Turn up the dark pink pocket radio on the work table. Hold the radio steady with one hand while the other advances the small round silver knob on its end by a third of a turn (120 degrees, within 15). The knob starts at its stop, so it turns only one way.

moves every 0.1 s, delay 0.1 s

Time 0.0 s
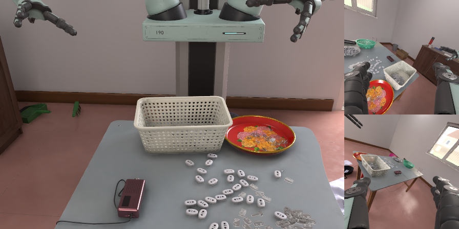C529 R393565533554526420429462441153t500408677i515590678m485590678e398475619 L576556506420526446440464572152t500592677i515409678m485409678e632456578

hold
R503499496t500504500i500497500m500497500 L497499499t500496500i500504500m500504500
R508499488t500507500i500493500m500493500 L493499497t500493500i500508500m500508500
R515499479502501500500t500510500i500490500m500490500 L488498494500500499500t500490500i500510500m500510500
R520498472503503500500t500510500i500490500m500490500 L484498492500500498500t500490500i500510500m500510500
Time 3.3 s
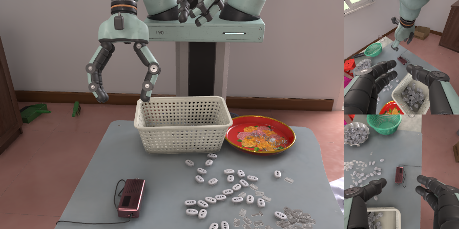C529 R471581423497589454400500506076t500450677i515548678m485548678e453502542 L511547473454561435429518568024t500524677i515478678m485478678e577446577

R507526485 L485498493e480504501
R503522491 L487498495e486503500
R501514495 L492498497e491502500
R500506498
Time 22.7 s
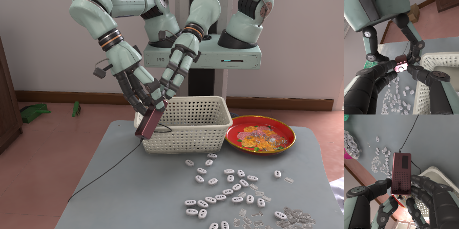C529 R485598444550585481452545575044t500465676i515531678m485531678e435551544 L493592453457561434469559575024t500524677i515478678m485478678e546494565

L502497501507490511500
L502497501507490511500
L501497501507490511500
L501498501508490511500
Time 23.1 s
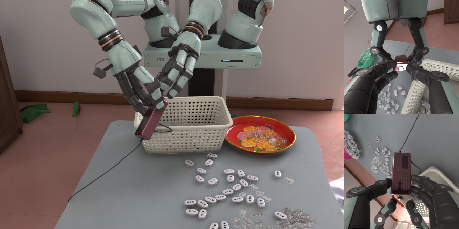C529 R485598444550585481452545575044t500465676i515531678m485531678e435551544 L493590454456561434447543574022t500523677i515478678m485478678e549493565

L502498501508490511500
L502497501506491510500
L501497502505493508500
L500498501504495505500
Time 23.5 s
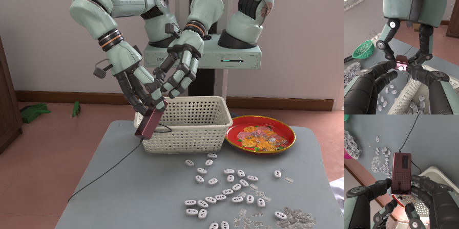C529 R485598444550585481452545575044t500465676i515531678m485531678e435551544 L494590454456560433433528569022t500523677i515478678m485478678e551492564

L501499500
hold
hold
L499503496t500499500i500501500m500501500
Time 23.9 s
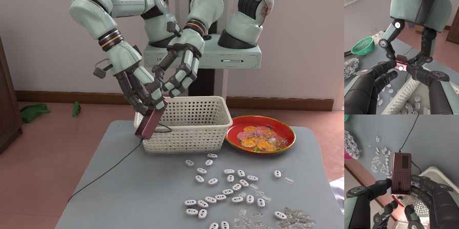C529 R485598444550585481452545575044t500465676i515531678m485531678e435551544 L494589454456561434429522567022t500523677i515478678m485478678e553492564

L497506492
L497506493
L498503496
L499501499
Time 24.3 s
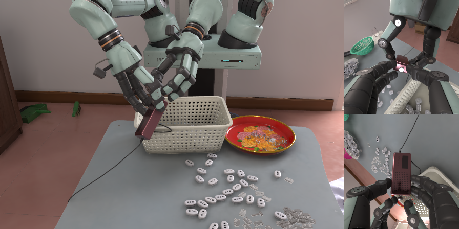C529 R485598444550585481452545575044t500465676i515531678m485531678e435551544 L493591452457561434429522567021t500522677i515479678m485479678e552494562

hold
hold
Lt500498500i500502500m500502500
Lt500495500i500505500m500505500
Lt500495500i500505500m500505500
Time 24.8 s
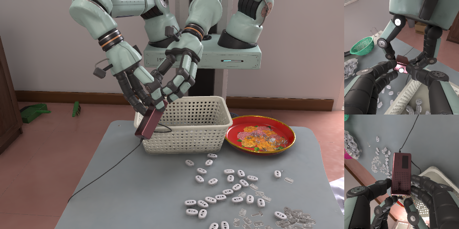C529 R485598444550585481452545575044t500465676i515531678m485531678e435551544 L493591452456561434429522567020t500522677i515480678m485480678e552494562

Lt500495500i500505500m500505500
Lt500495500i500505500m500505500
Lt500495500i500505500m500505500
Lt500495500i500506500m500506500
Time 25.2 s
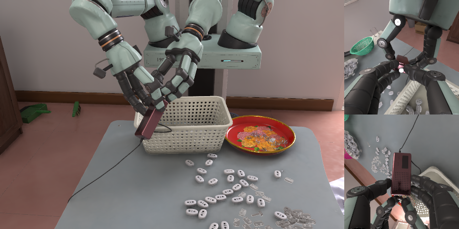C529 R485598444550585481452545575044t500465676i515531678m485531678e435551544 L493591452456561434429522567008t500515677i515485678m485485678e552494562

Lt500500499i500506500m500501500
Lt500498499i500501499m500503499
Lt500495498i500501499m500505498
Lt500494498i500501498
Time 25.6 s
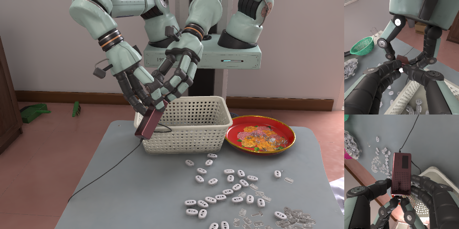C529 R485598444550585481452545575044t500465676i515531678m485531678e435551544 L493591452457561434429522567002t500514677i515491678m485487679e552494562

Lm500505498
Lm500506497
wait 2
L499502498
L496505496
L495506496
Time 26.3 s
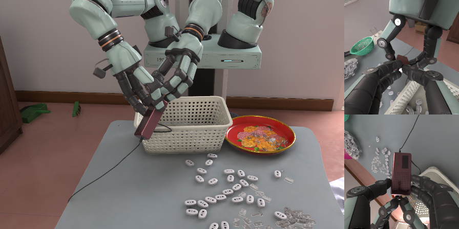C529 R485598444550585481452545575044t500465676i515531678m485531678e435551544 L492592451456561434429522567000t500512676i515493676m485489678e552494561

L496505497
L497504498497504496500
L497504498492511489500
L496504498488516483500
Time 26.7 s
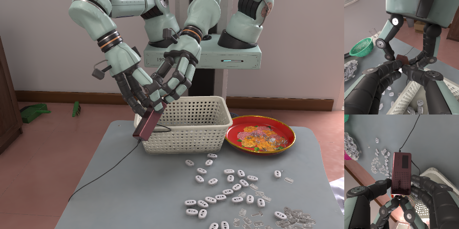C529 R484599443549585481452545576044t500465676i515531678m485531678e435552543 L492593451456561434433527569000t500511676i515493676m485488677e550495561

L496504498487518482500
L496505499487518482500
L497505498490513487500
L497503498495506494500
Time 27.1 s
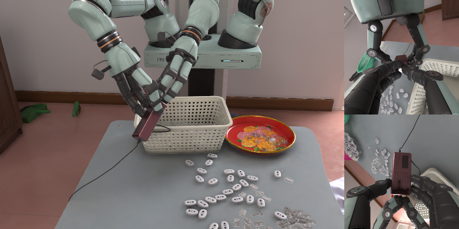C529 R484599443549585481452545576044t500465676i515531678m485531678e435552543 L491594451456561434461554575000t500511675i515493676m485489677e546496563

Lm500504500
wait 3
L497503497
L496503496
L495503496
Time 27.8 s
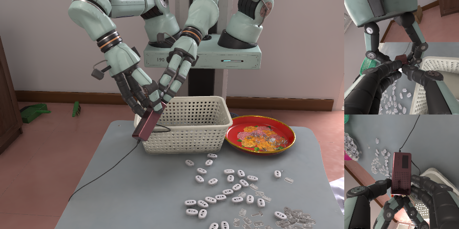C529 R484599443549585481452545576044t500465676i515531678m485531678e435552544 L491593451456561434465556575000t500511675i515493676m485489677e543497564

L495504497496505495500
L495504497492511488500
L495504497492511489500
L496503497496506495500
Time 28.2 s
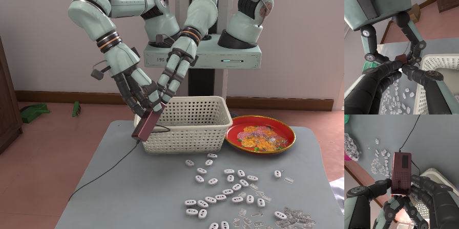C529 R483599443549585481453545576044t500465676i515531678m485531678e435552543 L491594451457561434475562574000t500511675i515493676m485489677e542498565

hold
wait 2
L495503497
L494503496
L494504496496505495500
